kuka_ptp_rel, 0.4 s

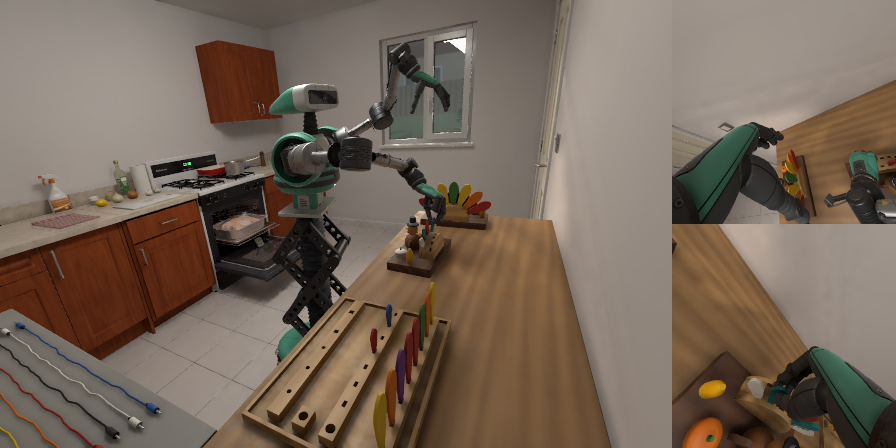R joints 101 36 -110 107 51 -90 87, 510 -168 1010, -4 -32 -95, 95 -30 6, 0, tips 14 38 124, 23 52 126, 4 53 125, -10 43 56, -22 41 51. L joints 114 3 -57 67 62 -112 54, 490 -40 1394, 0 0 -100, -100 0 0, 96, tips 15 12 123, 21 -106 124, 4 -106 125, -13 -107 122, -28 -104 102. Torso joints 335. Base. Camera 452 -1299 1402, -25 91 -33, 97 24 -8

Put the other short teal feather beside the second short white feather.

R: PTP_REL {A1 -0.17, A2 0.23, A3 -0.02, A4 0.16, A5 -0.23, A6 0.06, A7 0.04}
R: GRIP(0.0)
L: PTP_REL {A1 0.03, A2 -0.09, A3 -0.03, A4 -0.14, A5 -0.02, A6 0.04, A7 -0.04}
